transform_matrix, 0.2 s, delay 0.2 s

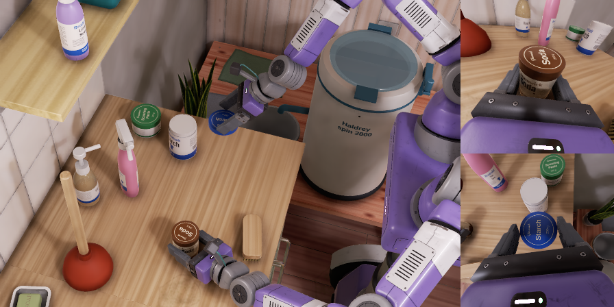R 582 -84 151, 63 10 -77, 16 -99 0, 77. L 603 237 37, 82 -51 -24, -53 -85 0, 62. Camera 384 1017 1358, 10 -63 -77, -97 -22 5
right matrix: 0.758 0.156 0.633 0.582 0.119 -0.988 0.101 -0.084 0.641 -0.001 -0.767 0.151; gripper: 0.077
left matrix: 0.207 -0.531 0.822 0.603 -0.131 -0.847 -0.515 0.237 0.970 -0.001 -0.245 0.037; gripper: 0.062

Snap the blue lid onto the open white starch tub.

right matrix: 0.756 0.155 0.636 0.634 0.119 -0.988 0.100 -0.076 0.644 0.000 -0.765 0.146; gripper: 0.066
left matrix: 0.208 -0.532 0.821 0.603 -0.130 -0.847 -0.516 0.237 0.970 0.001 -0.245 0.037; gripper: 0.050
